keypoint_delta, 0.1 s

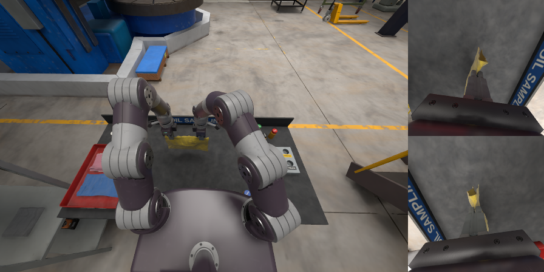R -13 670 451, 0 100 0, -5 0 -100, 2. L -192 672 458, 0 100 -1, 5 1 100, 2. Base. Camera 879, 0 82 57, 100 0 0

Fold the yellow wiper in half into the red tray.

R494500500500501496500501505 L494500500500500495500500504 B500500500
